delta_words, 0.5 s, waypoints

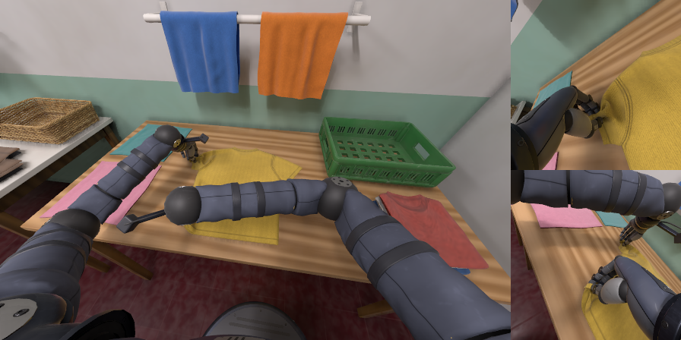R -212 463 260, -10 99 -3, -45 -2 89, 0, tips 14 50 121, 22 58 127, 4 52 124, -12 48 122, -28 49 109. L -263 487 553, -1 100 4, 9 4 -99, 3, tips 16 -42 122, 21 -59 125, 4 -60 125, -12 -56 122, -28 -58 109. Base. Head 8 45. Camera 503, 0 71 71, 100 0 0

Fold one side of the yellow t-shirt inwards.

R right 5 up 4t503508497i498486495m500497498r500500499l500500500 L right 17 up 44 tipaway 0 close 3t500492497i500507498m500501500r500499500l500501500 B500500500
